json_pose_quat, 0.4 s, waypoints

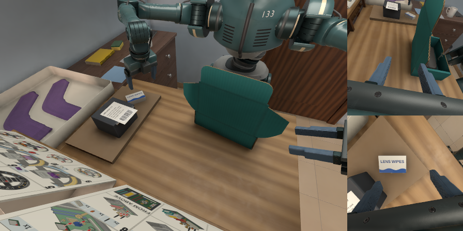R 422 -324 124, -10 -21 -97, -89 45 0, 97. L 557 207 183, -17 -87 -46, -98 19 0, 55. Base. Camera 882 62 526, -60 -33 -73, -43 90 -5
{"right": {"position": [0.422, -0.324, 0.124], "rotation": [0.096, 0.522, -0.846, 0.062], "gripper": 0.097}, "left": {"position": [0.557, 0.207, 0.183], "rotation": [0.398, 0.545, -0.660, 0.331], "gripper": 0.055}, "base": [0.000, 0.000, 0.000]}

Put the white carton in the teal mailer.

{"right": {"position": [0.438, -0.369, 0.090], "rotation": [0.098, 0.422, -0.900, 0.046]}}
